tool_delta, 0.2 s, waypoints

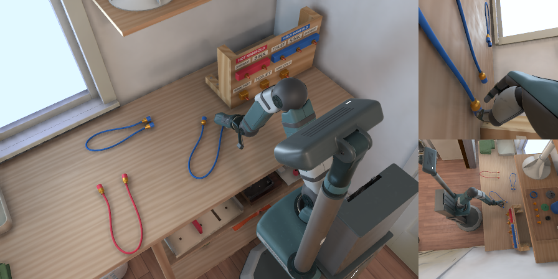R 2 1235 1050, 9 76 64, -92 -18 34, 10, tips 16 29 125, 16 64 125, 6 44 74. Base. Camera 1273, -4 79 61, 100 5 0

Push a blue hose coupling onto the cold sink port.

R520502514504504495501t500500500i500500500m500500500 B500500500
